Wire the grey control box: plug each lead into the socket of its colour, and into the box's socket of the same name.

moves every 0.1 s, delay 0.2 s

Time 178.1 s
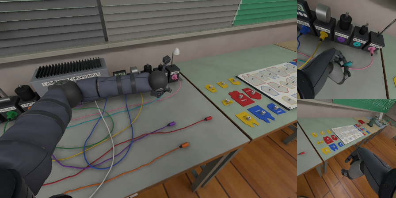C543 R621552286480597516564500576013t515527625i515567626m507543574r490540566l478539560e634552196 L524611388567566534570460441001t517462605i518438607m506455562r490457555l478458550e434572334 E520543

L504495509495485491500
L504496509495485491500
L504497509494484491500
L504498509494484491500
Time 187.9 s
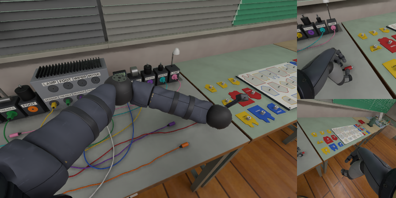C543 R621552286480597516564500576013t515527625i515567626m507543574r490540566l478539560e634552196 L569618350548586518535500406014t517473606i517433608m506456574r490460566l479461560e476565331 E520543

L500515501
L500513500
L500509499
L499507500
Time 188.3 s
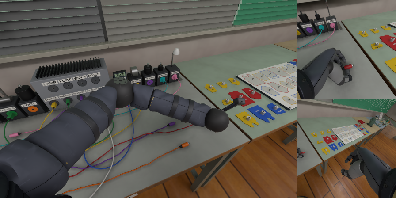C543 R621552286480597516564501576013t515527625i515567626m507543574r490540566l478539560e634552196 L569623350548586518535500406014t517473606i517433608m506456574r490460566l479461560e477567330 E520543

hold
hold
L500501500t500496500i500504500
Lt500495500i500505500
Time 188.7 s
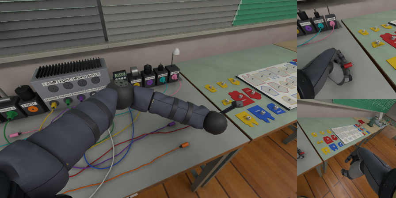C543 R621552286480597516564500576013t515527625i515567626m507543574r490540566l478539560e634552196 L568626350548586518535500406014t517473606i517433608m506456574r490460566l479461560e477569330 E520543

Li501505500
Li501505500
Li501505500
Lt500498500i500505500
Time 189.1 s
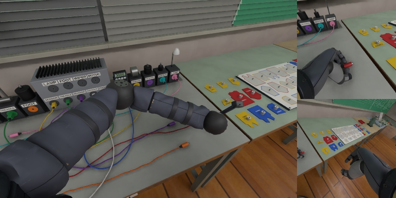C543 R621552286480597516564500576013t515527625i515567626m507543574r490540566l478539560e634552196 L569626350548586518535500406007t518469606i518438608m506456574r490460566l479461560e477569330 E520543

Lt500501500i500501500
Lt501492496i502509495m500500499r500500498l500500499
Lt502483491i504516490m500500497r500500497l500500497
Lt502481490i503518488l501500497
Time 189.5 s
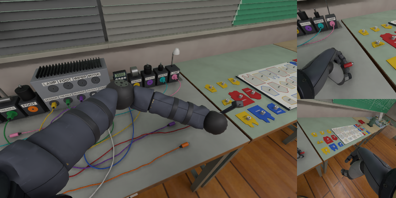C543 R621552286480597516564500576013t515527625i515567626m507543574r490540566l478539560e634552196 L569626350548586518535500406005t518469606i518441608m506456574r490460566l479461559e477569330 E520543

Lt501485493i503514492m500500497r500500497
Lt501490495i502511494m500500497r500500497l501499498
Lt501492496i502509495m500500497l501499498
Lm500500497r500500497l500500498
